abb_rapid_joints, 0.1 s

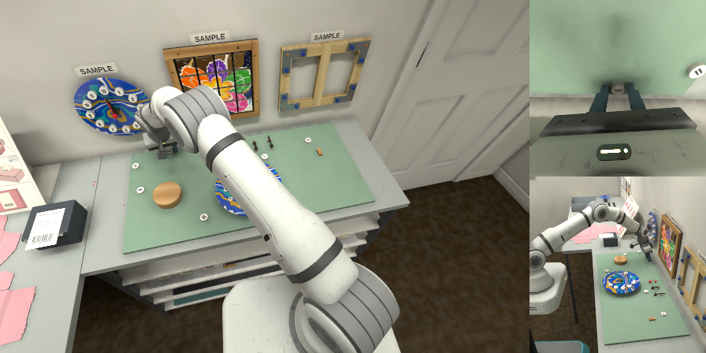R joints -35 64 63 -11 37 29, 691 416 27, 29 7 -95, -24 97 0, 34. Torso joints 525. Base. Head -7 53. Camera -3 141 748, 59 -7 -80, -12 -99 0
MoveAbsJ [-35.3,64.2,63.3,-10.9,36.8,29.3], vmax, fine, tool0;
g_MoveTo 34.1;
Set_torso [524.9];
Set_base [0.0,0.0,0.0];
Set_head [-6.8,53.3];

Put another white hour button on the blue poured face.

MoveAbsJ [-35.4,64.1,63.4,-10.9,36.7,29.4], vmax, fine, tool0;
g_MoveTo 0.1;
Set_head [-6.7,53.2];
